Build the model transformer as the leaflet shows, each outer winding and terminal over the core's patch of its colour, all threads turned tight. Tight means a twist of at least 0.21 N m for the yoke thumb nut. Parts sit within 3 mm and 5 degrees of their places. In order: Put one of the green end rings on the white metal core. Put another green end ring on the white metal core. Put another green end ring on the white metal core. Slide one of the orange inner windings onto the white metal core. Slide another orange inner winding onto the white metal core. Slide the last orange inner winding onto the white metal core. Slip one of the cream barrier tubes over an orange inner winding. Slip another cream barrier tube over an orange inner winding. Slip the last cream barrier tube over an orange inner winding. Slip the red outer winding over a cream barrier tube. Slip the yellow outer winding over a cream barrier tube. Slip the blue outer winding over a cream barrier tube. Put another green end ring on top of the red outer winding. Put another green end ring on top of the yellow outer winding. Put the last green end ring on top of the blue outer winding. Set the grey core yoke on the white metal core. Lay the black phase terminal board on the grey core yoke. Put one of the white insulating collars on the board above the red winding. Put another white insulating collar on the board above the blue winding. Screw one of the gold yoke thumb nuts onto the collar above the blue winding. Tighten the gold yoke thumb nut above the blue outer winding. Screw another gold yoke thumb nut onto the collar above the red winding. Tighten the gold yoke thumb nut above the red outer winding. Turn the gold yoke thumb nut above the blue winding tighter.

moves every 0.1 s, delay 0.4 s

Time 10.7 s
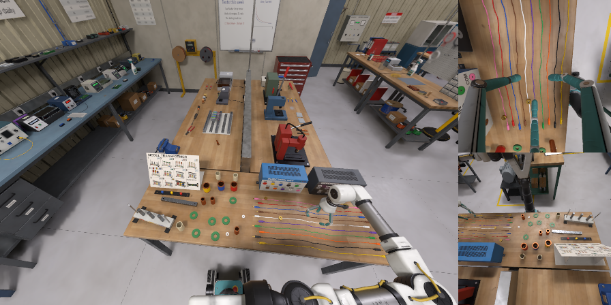C547 R629736337500600500437500423070t500459700i536521700m464521700e642658249

B510559549
B510563553
B511564555
B511563554
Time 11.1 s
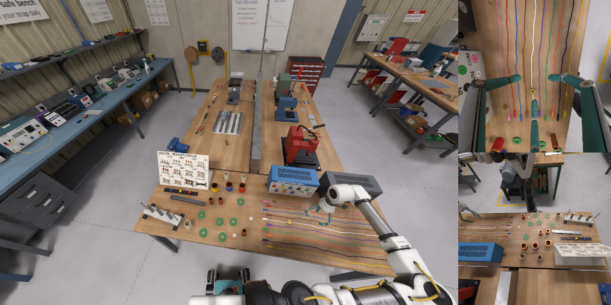C547 R624736337499600500437500423070t500459700i536521700m464521700e632658252

B510560552
B509555547
B508547541
B507538533
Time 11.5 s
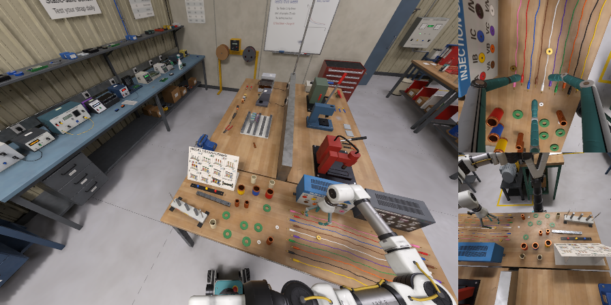C547 R626735337500600500437500422070t500459700i536521700m464521700e640658249

B505527524
B503515513
hold
hold
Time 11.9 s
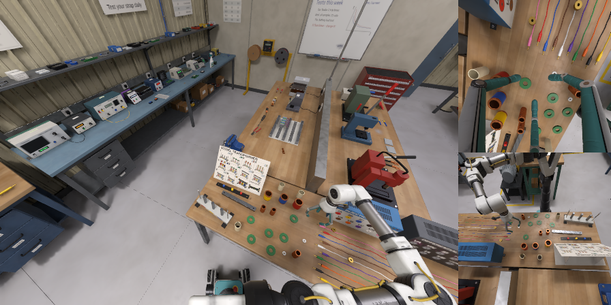C547 R630735337500600500437500422070t500459700i536521700m464521700e644658248

R502500498500500500500
hold
hold
hold
